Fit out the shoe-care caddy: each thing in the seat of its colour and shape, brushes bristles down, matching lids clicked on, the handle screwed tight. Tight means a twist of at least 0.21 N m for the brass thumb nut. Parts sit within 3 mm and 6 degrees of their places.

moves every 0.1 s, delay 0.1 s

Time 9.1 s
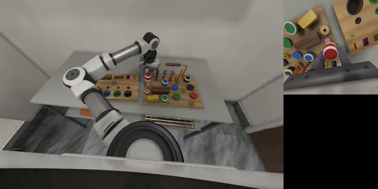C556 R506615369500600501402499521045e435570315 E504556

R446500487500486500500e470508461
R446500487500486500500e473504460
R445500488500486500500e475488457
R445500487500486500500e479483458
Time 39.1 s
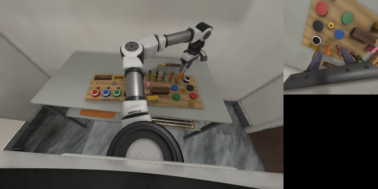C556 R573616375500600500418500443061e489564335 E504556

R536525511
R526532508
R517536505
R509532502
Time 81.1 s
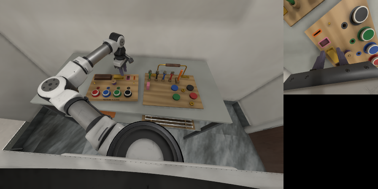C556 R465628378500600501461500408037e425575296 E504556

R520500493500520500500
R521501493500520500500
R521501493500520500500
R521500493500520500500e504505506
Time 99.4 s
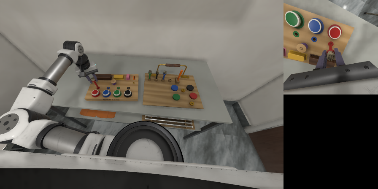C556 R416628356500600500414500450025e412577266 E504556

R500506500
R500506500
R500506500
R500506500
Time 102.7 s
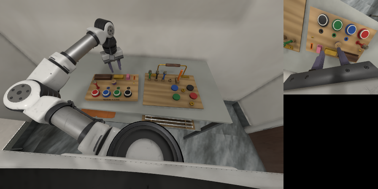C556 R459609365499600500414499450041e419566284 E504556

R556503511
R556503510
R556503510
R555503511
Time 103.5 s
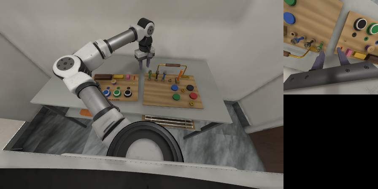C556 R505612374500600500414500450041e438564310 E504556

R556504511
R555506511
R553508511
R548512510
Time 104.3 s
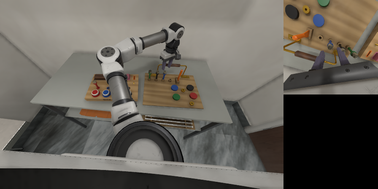C556 R541620382500600500414500450041e467567330 E504556

R501505500
hold
hold
hold
R500508500
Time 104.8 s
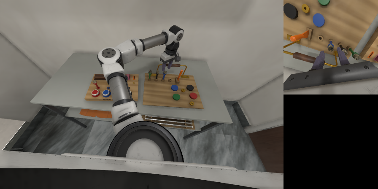C556 R542622382501600501414501450041e467568330 E504556

R500517500
R500524500
R500526500
R500522499
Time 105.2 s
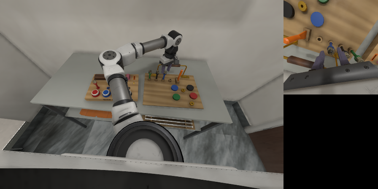C556 R542629382501600501414501450041e467571330 E504556

R500516499
R500508500
hold
hold
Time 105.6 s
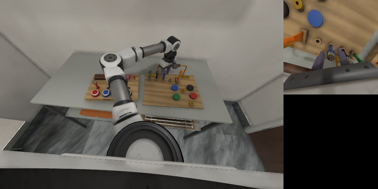C556 R542634382501600501414501450041e466574330 E504556

hold
R500500500500500500480
hold
hold
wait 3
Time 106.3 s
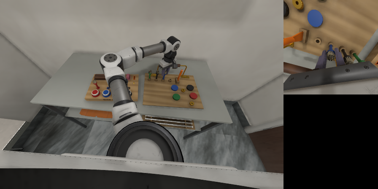C556 R542634382501600501414501450025e466574330 E504556

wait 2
R500491500
R500480500
R499466500
R498458500
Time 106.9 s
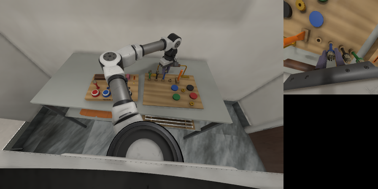C556 R542629382501600501414501450025e466572330 E504556

R493450499500500501500
R488448498
R480455496
R473466493
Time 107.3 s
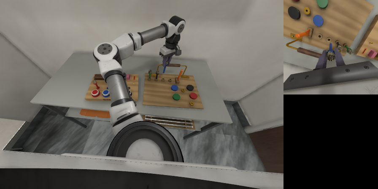C556 R538609381500600501413501450025e466563328 E504556

R462481491
R454493490
R447501488
R444504487
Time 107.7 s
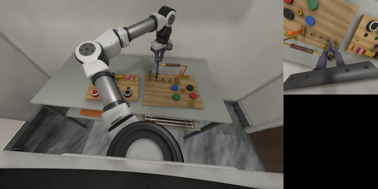C556 R522602377500600501413501450025e454558322 E504556

R442505486
R442505486e461510468
R442505486
R442505487
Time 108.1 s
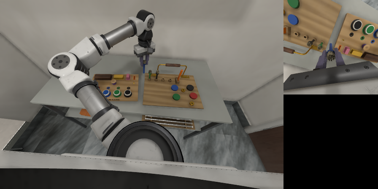C556 R499604371500600501413501450025e437561309 E504556

R442505487
R442505487
R442505486499500500500
R442506486e479494461
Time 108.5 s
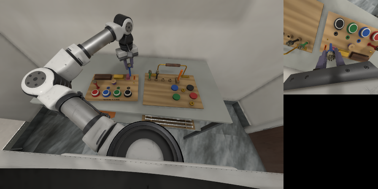C556 R475606366500600501413500450025e425564294 E504556

R442508487e482491461
R443509487
R445514487
R448518488
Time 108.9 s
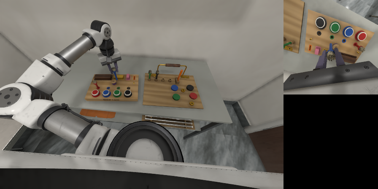C556 R451610360500600500413500450025e417564279 E504556

R457524490
R469528493
R483527497
R494521499
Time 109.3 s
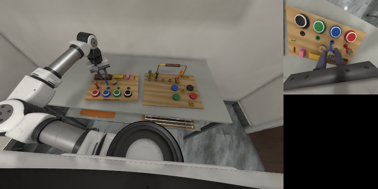C556 R436620356500600500413500450025e413570269 E504556

R499512500
hold
R500501500
hold
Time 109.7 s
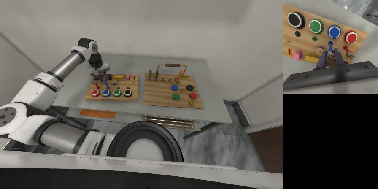C556 R435624356500600500413500450025e412572268 E504556

hold
R500501500
R500503500
R500506500
R500506500
R501506500
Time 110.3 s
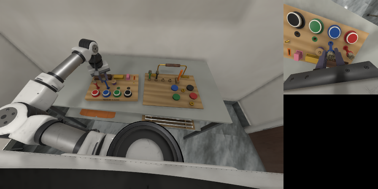C556 R435626356500600500413500450025e412573268 E504556

R501506500
R500506500
R500506500
R500506500
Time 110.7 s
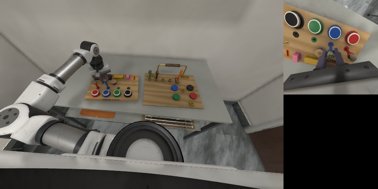C556 R435628356500600500413500450025e412574268 E504556

R500507500
R500506500
R500506500
R500506500
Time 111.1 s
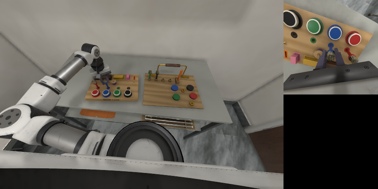C556 R435631356500600500413500450025e412576268 E504556

R500506500
R500505500
hold
hold
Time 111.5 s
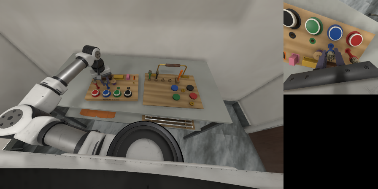C556 R435633356500600500414500450025e412577268 E504556

hold
R500500500501500499510
hold
R500500500500500500500
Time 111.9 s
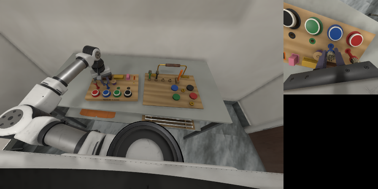C556 R435633356500600501413500450025e412577268 E504556

hold
hold
hold
hold
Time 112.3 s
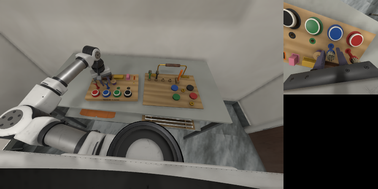C556 R435633356500600501413500450035e412577268 E504556

hold
hold
R500491500
R500480500
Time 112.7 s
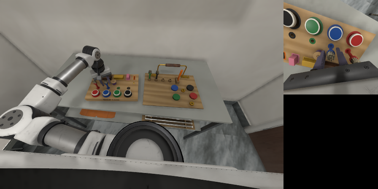C556 R435633356500600501413500450035e412577268 E504556

R501465500
R503457501500500500506
R513462505
R524473508
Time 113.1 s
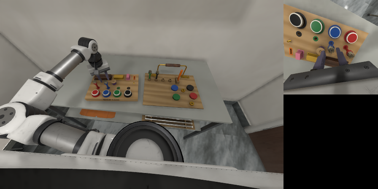C556 R435621356500600501413500450035e413571268 E504556

R537487513
R547495516
R552500518
R553500518
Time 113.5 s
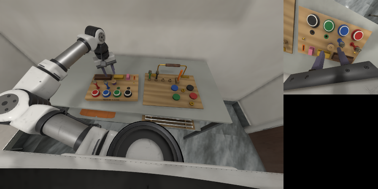C556 R449614361500600501413500450041e416566277 E504556

R553500518
R554500518
R553501518
R553501518
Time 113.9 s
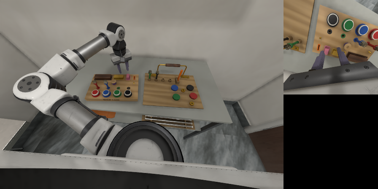C556 R471614369500600501413500450041e423565292 E504556

R553500518
R553500518
R553501518
R552503518
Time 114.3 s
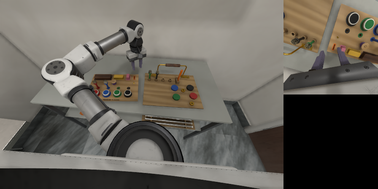C556 R493614376500600500413500450041e434564307 E504556

R546508516
R537514513
R522517508
R509516503
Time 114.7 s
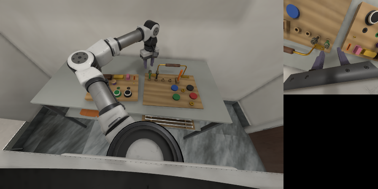C556 R511617383500600500413500450041e447565318 E504556

R501511501
hold
R500501500
hold
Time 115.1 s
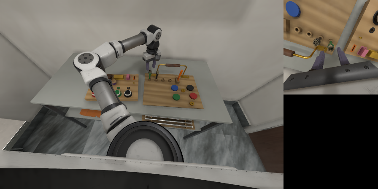C556 R514622384500600501413501450041e449567320 E504556

hold
R500508500
R500517499501500501500
R500525499
R500526500
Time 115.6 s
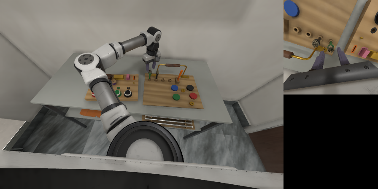C556 R514625384500600501414501450041e448568320 E504556

R500522500
R500516500
R500508500
hold
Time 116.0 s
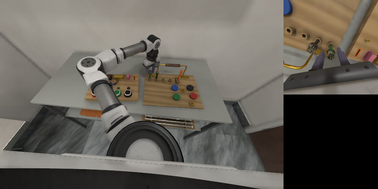C556 R514634384499600502413500450041e448572320 E504556

R500500500
hold
R500500500500500500480
hold
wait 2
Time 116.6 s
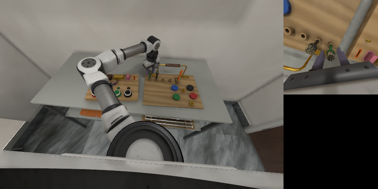C556 R514634384499600502413500450034e448573320 E504556

hold
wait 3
R500491500
R499481500
R498468499
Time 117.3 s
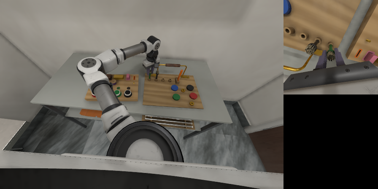C556 R514634384499600502413500450025e448572320 E504556

R495462498
R486465494
R474476489499501500500
R461489482499504500500
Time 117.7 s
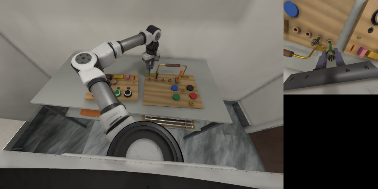C556 R511620383500600502413501450025e447565318 E504556

R451497478500507500500
R446501475500509500500
R446502475500509500500
R446502476499509500500e467508459
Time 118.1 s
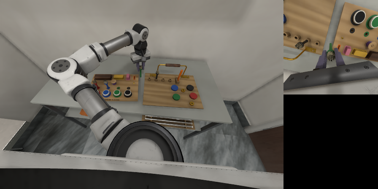C556 R493617374500600502410501457025e433565305 E504556

R446503476499509500500
R445503476500509500500
R446503476500508501500
R452506478500505501500
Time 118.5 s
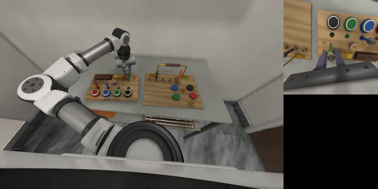C556 R471618364500600502405501469025e420568288 E504556

R461510482
R476513488
R488514495
R497510499
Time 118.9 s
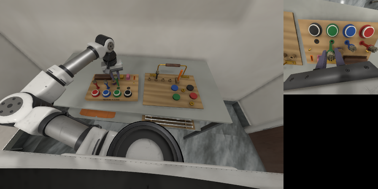C556 R455622356500600502404500473025e414570275 E504556

R500505500
hold
hold
hold
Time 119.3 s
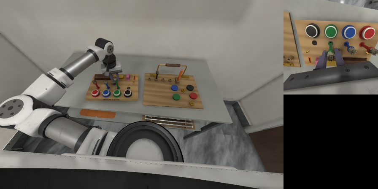C556 R454624356499600502404500473025e414571274 E504556

R500501500
R500504501
R501506501499501500500
R501506501
R500506500500500500500
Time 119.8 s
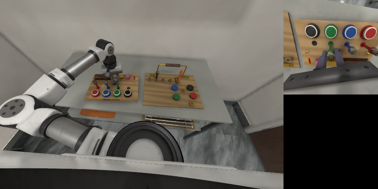C556 R454626356499600501403499474025e414572274 E504556

R499506500
R500506499
R500506500
R500506500
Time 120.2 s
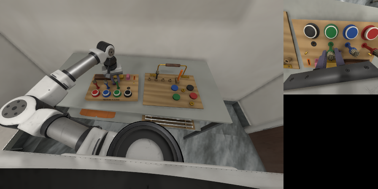C556 R454628356499600501403500474025e414573274 E504556

R500506500
R500506500
R500506500
R500506500
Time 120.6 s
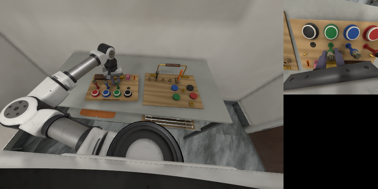C556 R454631356499600501403500474025e414574274 E504556

R501506500
R500505500
R500503500
hold
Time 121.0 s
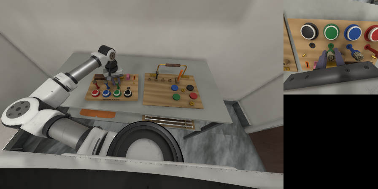C556 R454633356499600501403500474025e414576274 E504556

hold
R500500500500500500510
hold
hold
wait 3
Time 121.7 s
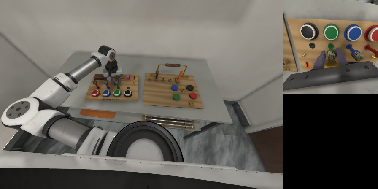C556 R454633356499600501403500474035e414576274 E504556

hold
hold
hold
R500499500
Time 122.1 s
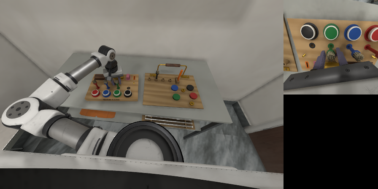C556 R454633356499600501403500474035e414576274 E504556

R500491500
R500481500
R501467500
R503458501500500500506
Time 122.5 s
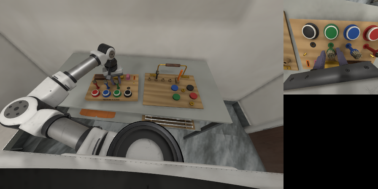C556 R454630356499600501403500474035e414574274 E504556

R511461504
R522472508
R535486513499502500500
R545495516499505500500
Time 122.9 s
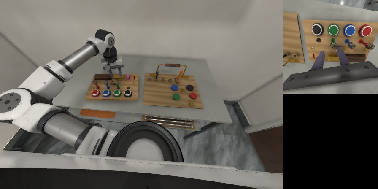C556 R458615358499600501403500474041e416566278 E504556

R551500518500507500500
R552501518500507500500
R552500518500507500500
R552500518500507499500
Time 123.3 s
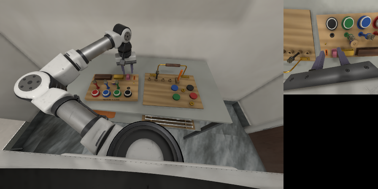C556 R478614365499600501402499482041e424564293 E504556

R552500519501507499500
R552501519501507500500
R552500519500507500500
R552500518500507500500
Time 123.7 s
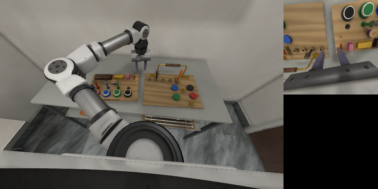C556 R499614373500600501400500492041e436564308 E504556

R551500518500505499500
R549501517501503500500
R540508514
R528516510501501500500
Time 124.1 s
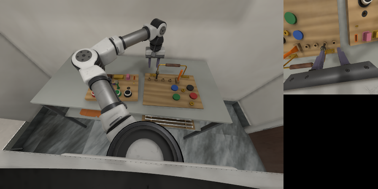C556 R520614380500600500400500499041e451564321 E504556

R514519506
R505517502
R501510500
hold
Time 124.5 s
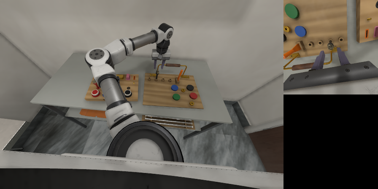C556 R528620383500600501400500500041e457567325 E504556

R500501500
hold
hold
hold
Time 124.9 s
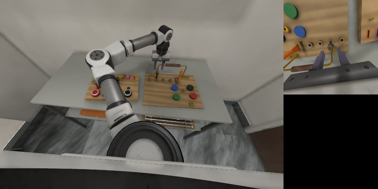C556 R528622383500600501400500500041e457567325 E504556

R499508500499500500500
R499517500
R499524500
R500525500
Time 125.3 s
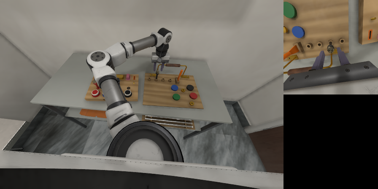C556 R528626383500600500400500500041e457569326 E504556

R500522500
R500516499
R500508500
R500503500
